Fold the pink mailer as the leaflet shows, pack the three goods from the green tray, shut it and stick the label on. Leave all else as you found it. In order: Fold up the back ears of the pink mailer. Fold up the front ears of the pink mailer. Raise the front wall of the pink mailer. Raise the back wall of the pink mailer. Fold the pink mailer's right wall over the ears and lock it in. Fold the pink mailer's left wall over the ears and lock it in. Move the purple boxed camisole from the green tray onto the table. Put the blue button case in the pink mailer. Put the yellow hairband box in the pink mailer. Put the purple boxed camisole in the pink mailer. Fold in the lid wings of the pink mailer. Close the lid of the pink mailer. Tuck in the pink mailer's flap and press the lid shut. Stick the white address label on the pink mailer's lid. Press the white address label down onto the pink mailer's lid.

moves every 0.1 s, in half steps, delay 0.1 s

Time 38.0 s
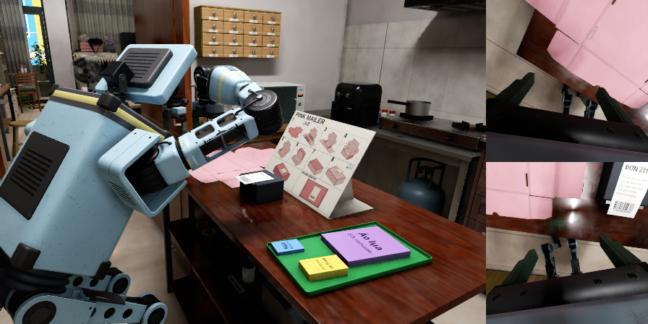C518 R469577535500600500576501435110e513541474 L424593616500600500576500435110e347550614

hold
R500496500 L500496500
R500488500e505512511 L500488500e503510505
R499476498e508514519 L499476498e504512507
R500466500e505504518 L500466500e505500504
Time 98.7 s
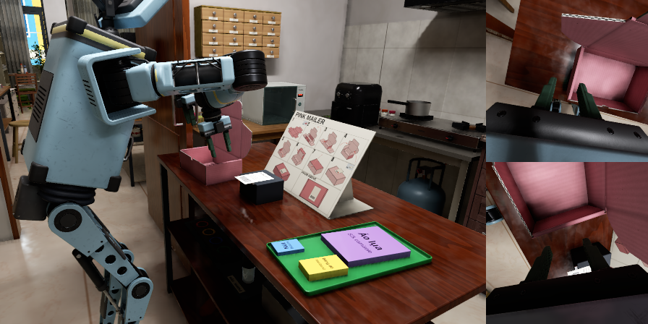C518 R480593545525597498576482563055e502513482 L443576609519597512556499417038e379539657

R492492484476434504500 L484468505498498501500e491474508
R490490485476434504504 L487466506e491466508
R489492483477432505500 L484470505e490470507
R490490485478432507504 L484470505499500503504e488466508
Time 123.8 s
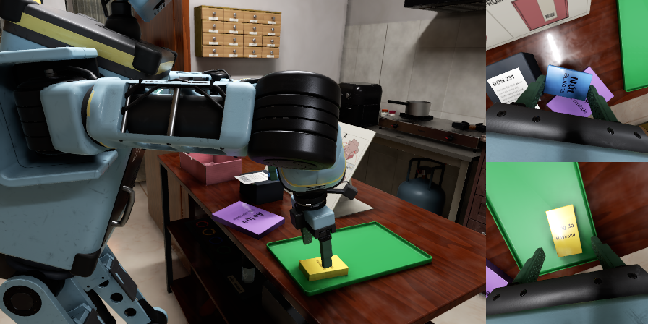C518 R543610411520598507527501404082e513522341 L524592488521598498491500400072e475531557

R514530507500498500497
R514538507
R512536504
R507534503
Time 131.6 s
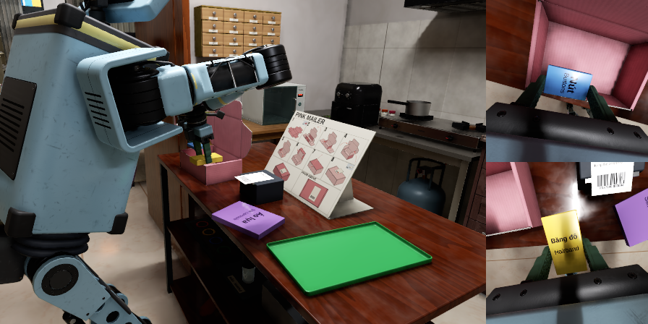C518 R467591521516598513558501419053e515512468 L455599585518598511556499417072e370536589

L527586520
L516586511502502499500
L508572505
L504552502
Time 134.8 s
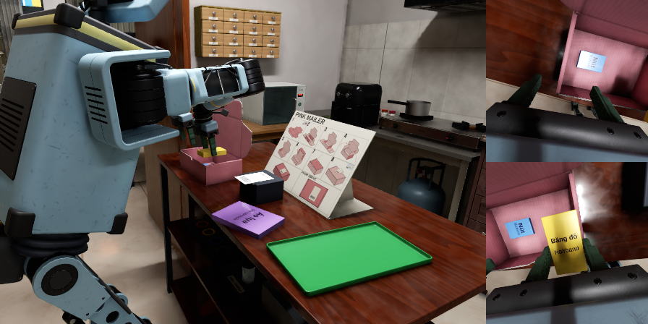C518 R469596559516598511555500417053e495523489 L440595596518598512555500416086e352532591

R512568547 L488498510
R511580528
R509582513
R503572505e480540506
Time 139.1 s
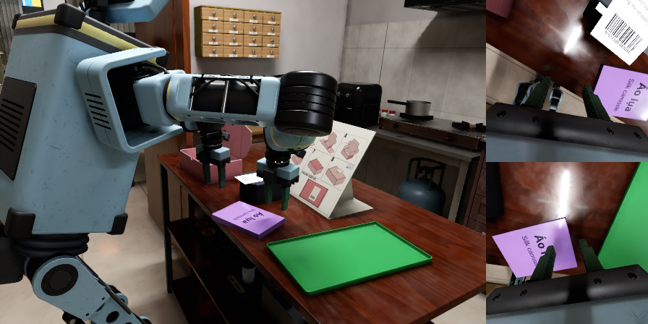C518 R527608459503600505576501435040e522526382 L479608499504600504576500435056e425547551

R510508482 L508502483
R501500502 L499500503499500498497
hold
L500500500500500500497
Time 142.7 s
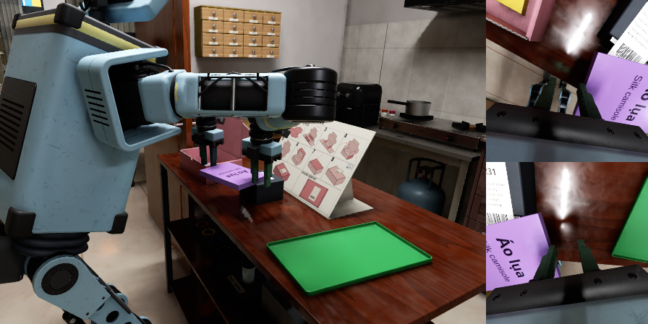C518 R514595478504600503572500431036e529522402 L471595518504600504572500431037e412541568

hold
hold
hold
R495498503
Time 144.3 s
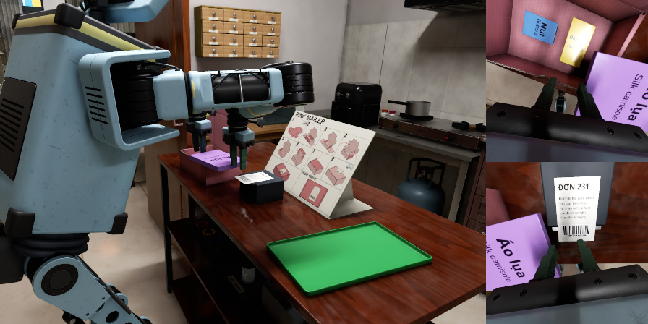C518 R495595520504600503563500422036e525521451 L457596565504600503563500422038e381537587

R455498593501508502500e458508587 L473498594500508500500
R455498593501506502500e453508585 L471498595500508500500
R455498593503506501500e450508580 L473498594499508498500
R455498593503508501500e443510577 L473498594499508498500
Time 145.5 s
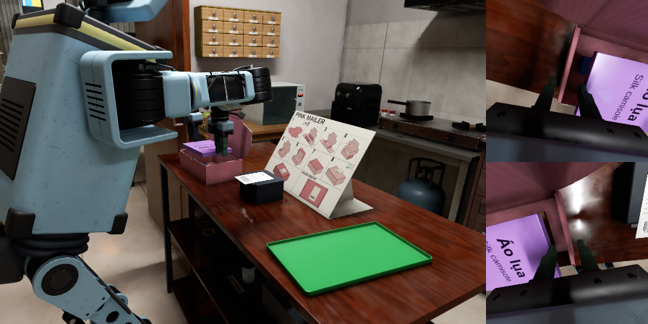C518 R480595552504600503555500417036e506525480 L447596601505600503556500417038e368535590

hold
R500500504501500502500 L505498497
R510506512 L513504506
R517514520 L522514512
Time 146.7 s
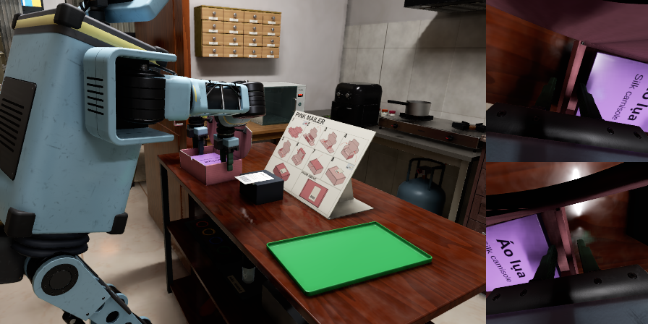C518 R485613557504600502555500417036e502536483 L452614605505600503556500417038e375544587

R498516504 L504516495
hold
R497502502
hold
R498502501 L504500495
R501500494 L500500500
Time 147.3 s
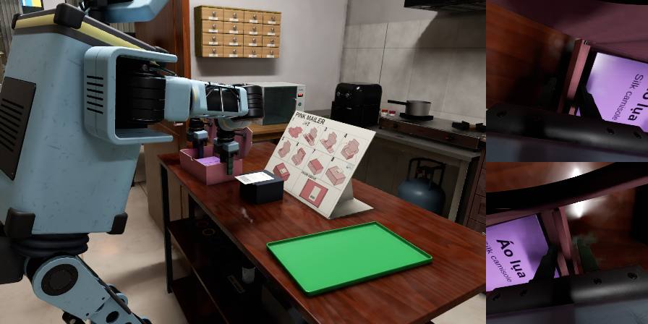C518 R485615557504600503555500417036e501537484 L452616605505600503556500417038e375545587

R505490490 L497488507e495488503
R506450494 L495448508500500500500e491468508
R504412502501498497500 L497408507500504500500e488454510
R502408511498488489500 L497398509503518501500e488452510
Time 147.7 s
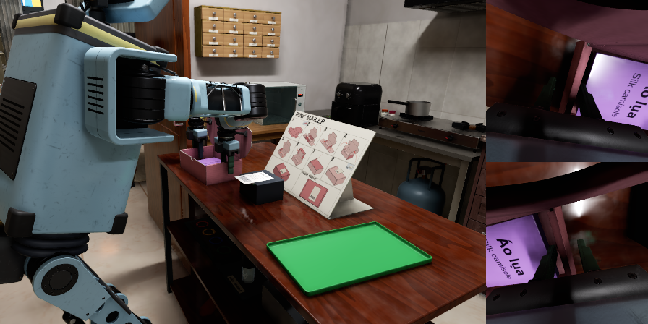C518 R486608556504600504556501417037e504531482 L451609606505600503555499417038e373539588

R504422517497476481500 L494406516503536501500e489456509
R502432522498462471500 L488416522504556502500e485460507
R507434522500454467500 L485422524504568502500e483462506
R511432510501446473500 L481430519503572501500e482468505
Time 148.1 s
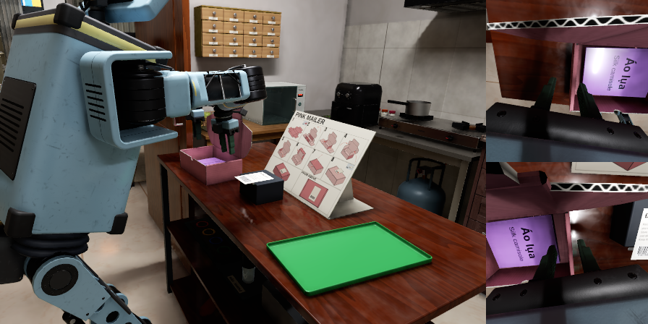C518 R486591560519598505571489431037e500520485 L450590610506600504527502404038e371531590

R518426498502440482503 L482436516503574501500e483472504
R523420488501434494500 L488442515501572502500e491474501
R527430480497428502500 L494454513500570504500e507478500
R534438483491428508500 L508458516500564504500
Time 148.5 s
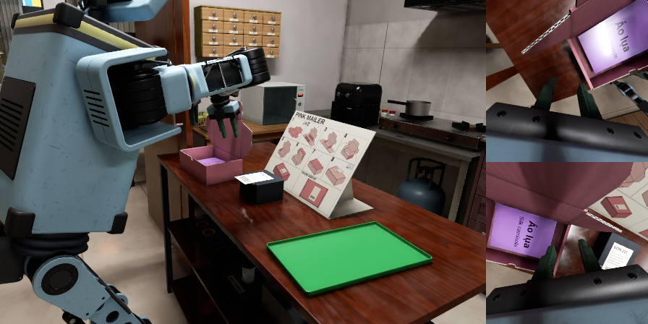C518 R490576558524596516593482469040e507510477 L446577613507600502474503404038e369525590

R535450487486428511500 L520462520500560504500
R539466494482430512500 L532470524500556504500
R542476499479430511500 L541472531500552504500
R542484502476434511500 L547474532502548506500
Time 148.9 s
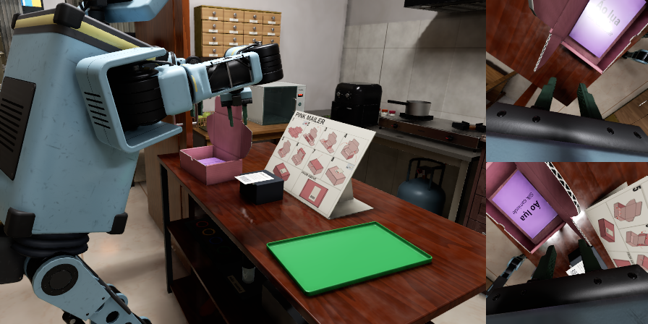C518 R498566556507599514597490522040e511511473 L451569618504600500435502424038e380522587

R541490504476440506500e467504538 L547478532502544506500
R528494503483460504500 L532486520502530503500
L512494507501512502500
R500498500499496498500
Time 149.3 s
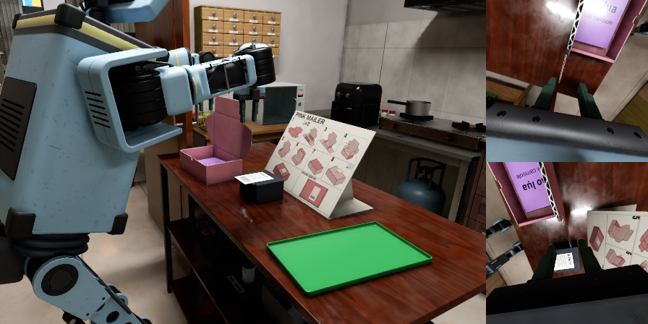C518 R505564556499600501583501556040e506512479 L459565623501600499417500444038e394519582

L500500500
hold
hold
hold
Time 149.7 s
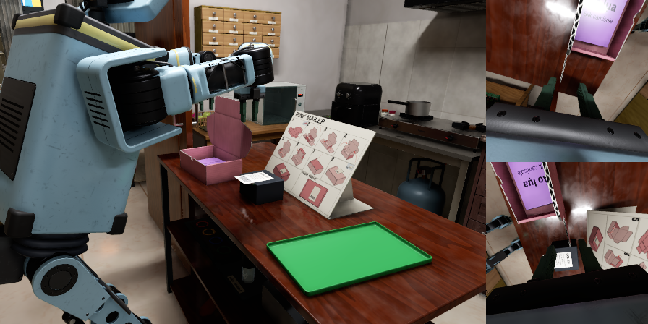C518 R505564557499600500583500556040e506512479 L459565623501600500417500444038e394519582

R500524500 L503522501
R500548500500500500494 L507544500500502500496
R502560499 L510554501
R503552501500502500500 L510548501
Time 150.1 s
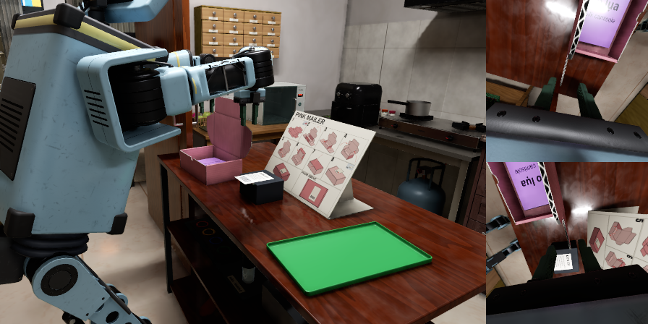C518 R505570556499600500583500556034e507516479 L460571623500600500417500444038e395523581

R502532499 L504530500
R499512498500500500466
L500498500500500500466
L500500500500500500500
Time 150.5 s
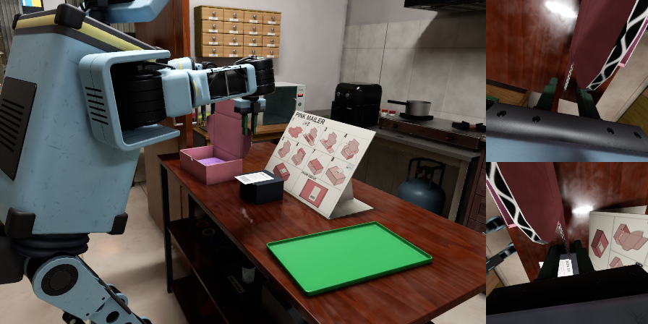C518 R505576556500600500583500556013e507518479 L461576623501600500417500444028e396525581

L500500500
hold
hold
R498500501500504500500 L499500498500496500500
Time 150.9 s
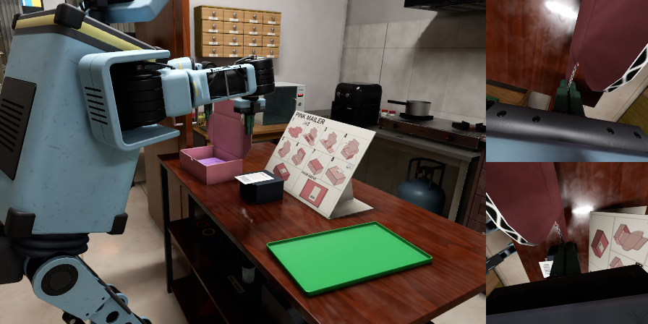C518 R505576556499600500583500556002e507518479 L461576623500600500417500444002e396525581

R491500497500526500500e502492496 L493500493500474500500e481494508
R480500491500550500500e505486492 L486500485500450500500
R473500491501562502500 L483500478500438500500
R472500494499564503500 L485500476500436500500
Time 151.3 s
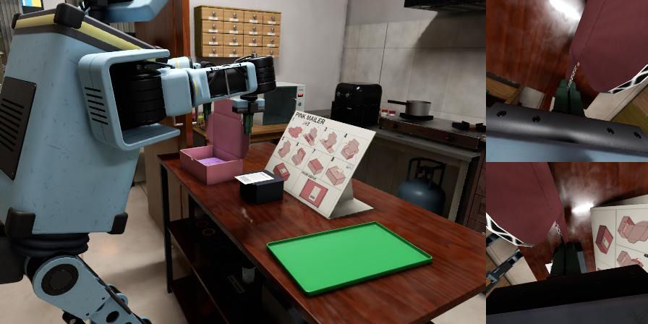C518 R503576555500600501594500534002e508516477 L459576621501600500433500426002e390524584

R472500497499564503500 L488500474500436500500
R469500501499566503500 L492500472500436500500
R472500504499564503500e493494507 L494500473500436500500
R471500507499564503500e489490509 L496502472499438498500
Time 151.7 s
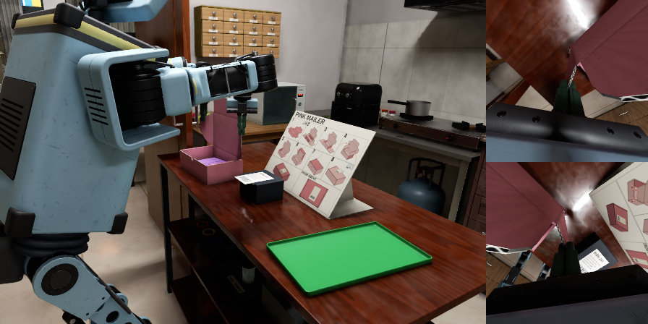C518 R497576554500600501599500487002e508516478 L456576616500600500475500403002e384525586

R472500511499564503500e487492513 L500500471499438498500e486496504
R473500513499564503500 L505500471500436500500
R475500516499564503500 L509500473500436500500
R476500518499564503500 L509502473499436498500
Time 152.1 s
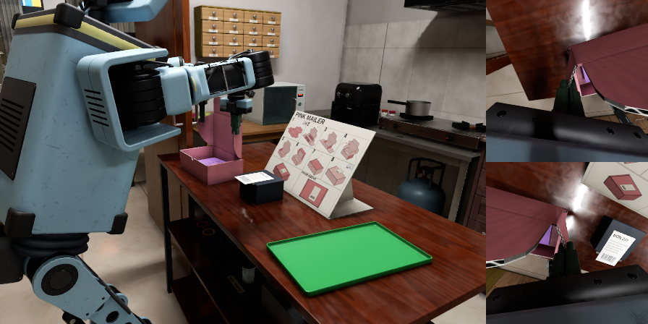C518 R492576557501600501582500443002e505514481 L456576610500600500521500402002e382525587

R475504514499562503500 L506504472501438497500
R474508507503556501500e490492507 L500508474503444493500
R472514497513534487500 L489516476511466481500
R468522487520514475500 L480524480520488468500e406514520
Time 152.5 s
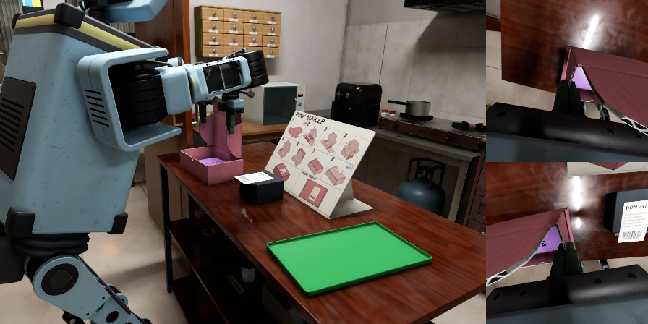C518 R487577559505600503552500414002e502512482 L457576604504600502559500420002e376527589

R466530481524504468500 L473532480525498462500
R464536478527500464500 L470538479528500458500
R465540480527498461500 L470544479528500458500
R468542480527500461500 L471546481528500458500
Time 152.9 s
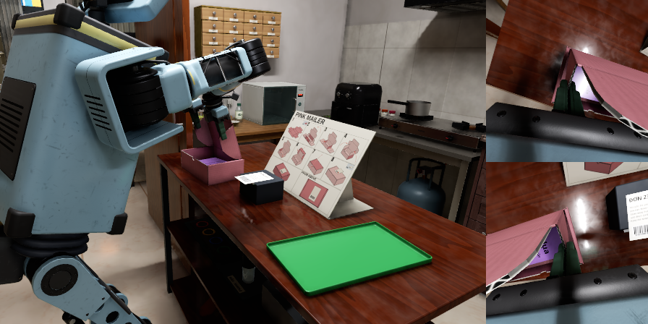C518 R480583555533592522550503413002e501507482 L451583600533592522561497421002e352532591

R472544482527498464500e459498532 L475546483527502461500
R477544484522498464500 L479546485528502465500
R482540488522496467500e461536535 L481544489525504469500
R485540491520496468500e475562528 L485542491525504472500
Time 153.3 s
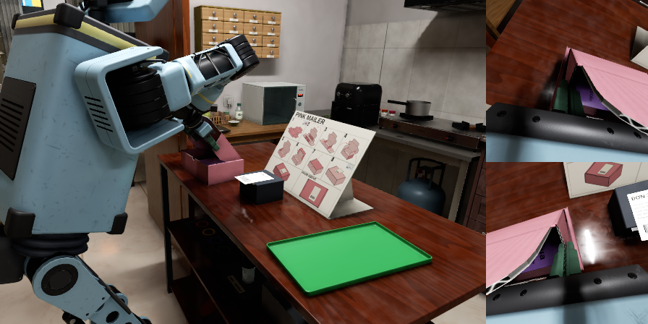C518 R475592552557573538551504414002e491510490 L445592597557572538560495420002e337541587

R490526495512496478500e488554518 L491530494517504482500
R494512499503498491512 L498514497507502493500
hold
hold
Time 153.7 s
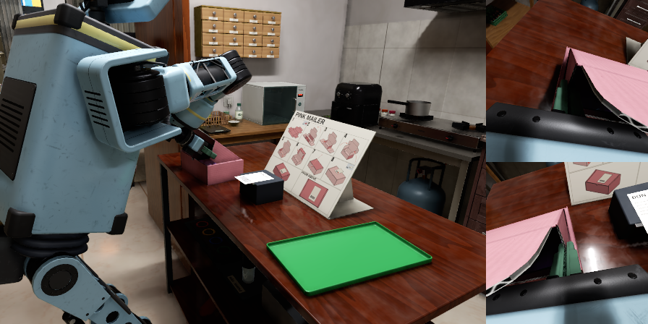C518 R473596551566561544553503416014e489517493 L444596595566561544558496418002e333545585

R500500500
hold
R486488490500498500500e507508496
R469474475e508508495
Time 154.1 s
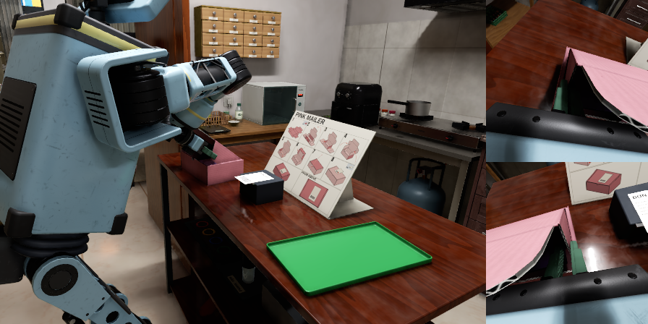C518 R472596550565562544554503416014e490517492 L444596595566561544557496418002e333545585

R483472456498490511500e545490471
R515480438497478528496e595472429
R540476443498474542500e622462390
R543466463501474549500e618464366
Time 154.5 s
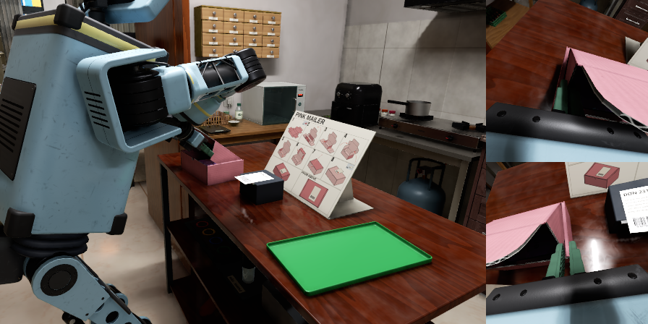C518 R473590539547572550563512423010e506513479 L444596595566561544557497418002e333545585

R539460494501476554500e598472365
R535460520503476556490e570486383
R534464549503482553500
R537476569502488547500
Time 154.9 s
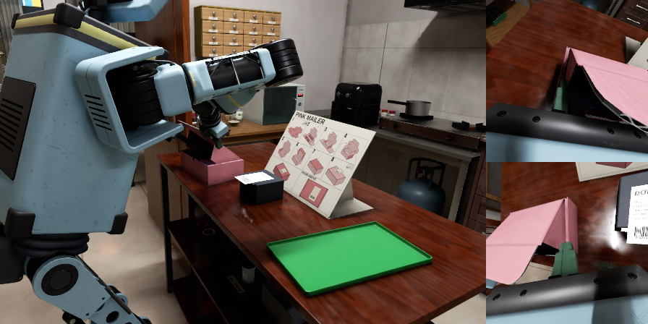C518 R481582542507582556564539434000e522509455 L444596595566561544557497418002e333545585

R530492583501492542500 L499502503
R521504591501494538500
R501514590501494528500
R482524583500496514500e469540563
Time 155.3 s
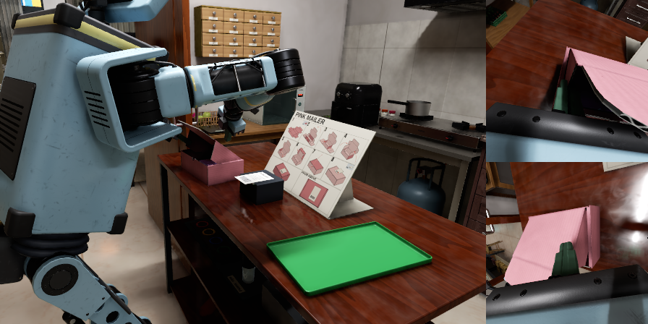C518 R485582561482581556555556438000e521517460 L444596595566561544557497418002e333545585

R467532567499498506500e463528564
R456536550 L499502503498500501512
R465530527
hold
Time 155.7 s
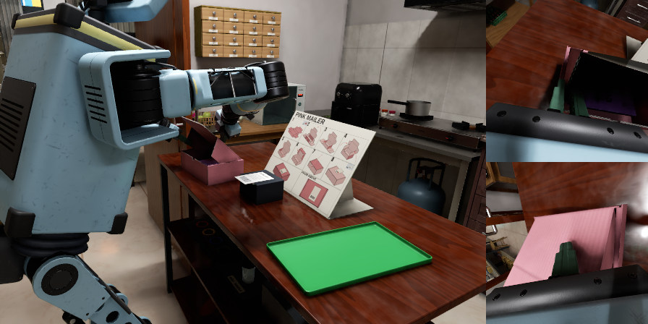C518 R478589572479580556554557438000e514522471 L444597596566561543557497418014e333545585

hold
hold
L482486488502500499500
L454468470503502501511
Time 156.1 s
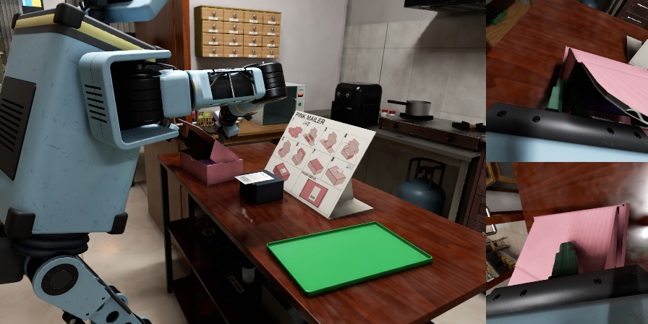C518 R478589572479580556554557438000e514522471 L442596595566561544557497418014e332544585

L437470455501514521500
L434486450500528548519
R499504498 L442498447499538560500
R499506498 L447500444500546562513e507460510
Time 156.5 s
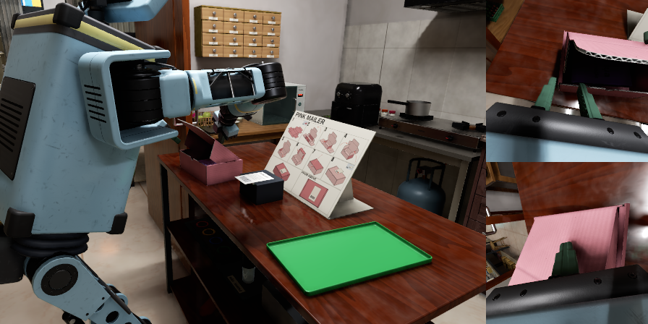C518 R477589572479580556554557438000e514522471 L429591585554577534541511409038e325536584

R496508498 L453502442499554558500e519466511
R495510496 L459502441499558553514
R495512496 L468502440500560548500
R495514496 L475502440502564544515
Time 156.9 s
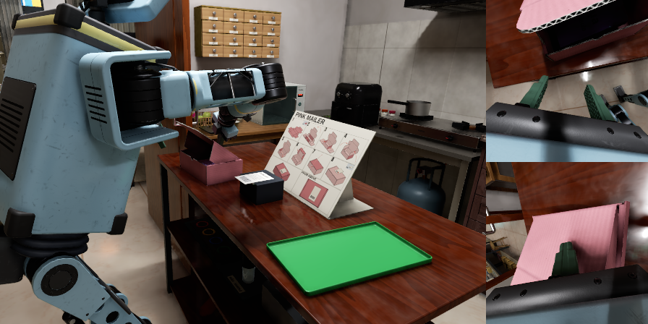C518 R477590571479580556554557438000e514523471 L420592572531594517495520402065e330531587

R492518495 L485506440502568537500
R492520495 L492508441501570528515
R492522495 L498508442502572522500e553490511
R492524495 L502508444501574521506
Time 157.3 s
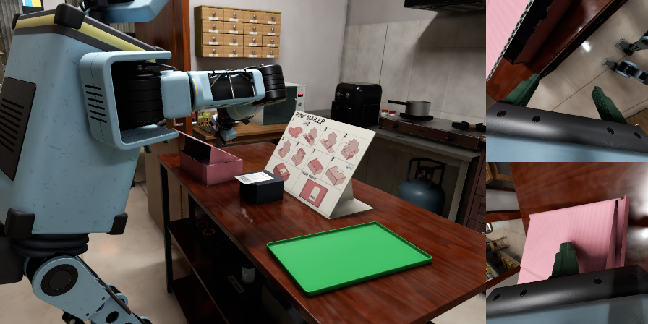C518 R475593570479580556554557438000e514524472 L418593559516598508443516419094e340530589

R492528495 L508508447500562519500
R492532495 L515510450496544517500
R495534496e496510505 L524510456494524516500
R495538496 L530510462493508514500
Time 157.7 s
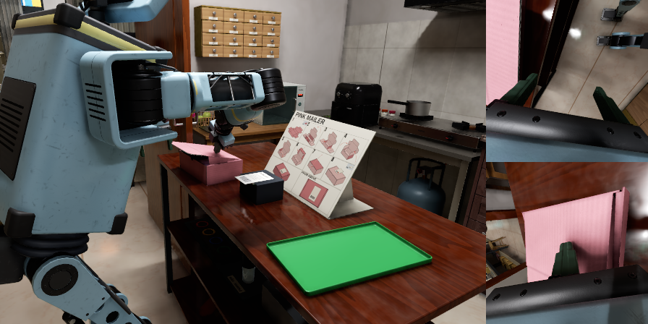C518 R474599569479580556554557438000e513526472 L421595548504600502417505444100e355530591

R495530496 L523508473494500509500
L511504488
hold
hold
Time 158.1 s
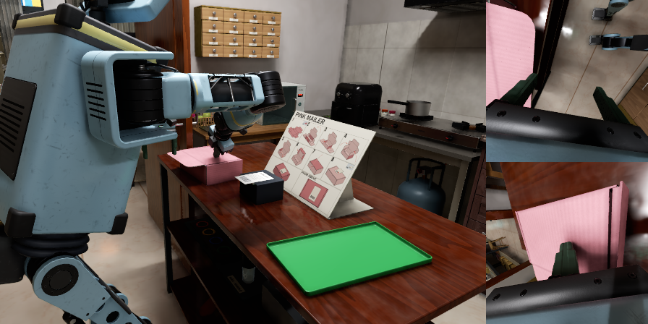C518 R473602569479580556554557438000e513528473 L424596544500600500417500444100e362531591

R499506498
hold
R499506498
L508516509
L518538517500498500500
L521552517
